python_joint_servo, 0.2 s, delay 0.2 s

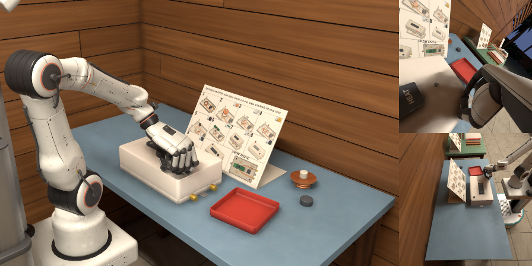R joints -20 -19 140 -67 76 86, 414 -28 98, 2 -6 -100, 42 -91 6, 4, tips 24 47 154, 26 81 156, 9 64 89, -14 60 80, -31 60 72. Torso joints 441. Base. Camera -384 -929 787, 64 65 -41, 72 -70 2
arm.servo_j([-0.346, -0.339, 2.450, -1.172, 1.323, 1.509])
arm.gripper.move(0.004)
arm.move_thumb(0.024, 0.047, 0.154)
arm.move_index(0.026, 0.081, 0.156)
arm.move_middle(0.009, 0.064, 0.089)
arm.move_ring(-0.014, 0.060, 0.080)
arm.move_little(-0.031, 0.060, 0.072)
torso.move(0.441)
base.move(0.000, 0.000, 0.000)

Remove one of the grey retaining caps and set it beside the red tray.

arm.servo_j([-0.350, -0.360, 2.430, -1.176, 1.361, 1.469])
arm.gripper.move(0.000)
arm.move_thumb(0.028, 0.075, 0.139)
arm.move_index(0.032, 0.054, 0.139)
arm.move_ring(-0.015, 0.060, 0.080)
